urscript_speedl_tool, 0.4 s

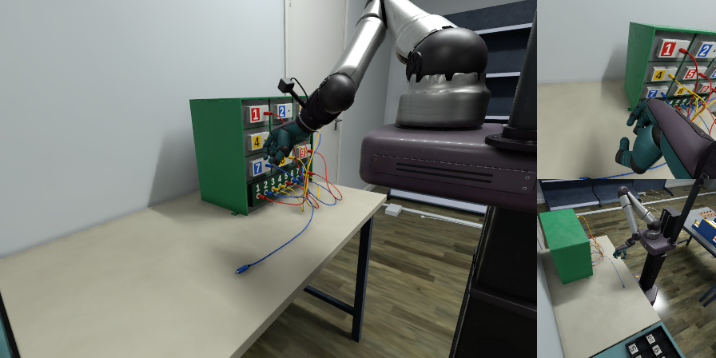R -9 164 645, -49 86 -16, -36 -3 93, 12, tips 17 28 106, 17 66 107, 7 43 74, -10 41 66, -21 39 59. Base. Camera 418, -1 31 95, 100 3 0

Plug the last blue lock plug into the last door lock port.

speedl(in_tool([-0.035, -0.095, 0.259, 0.25, 0.03, -0.44]), a=5)
rq_move(224)
set_thumb([0.000, 0.000, 0.000])
set_index([0.000, 0.000, 0.000])
set_middle([0.000, 0.000, 0.000])
set_ring([0.000, 0.000, 0.000])
set_little([0.000, 0.000, 0.000])
set_base([0.000, 0.000, 0.000])
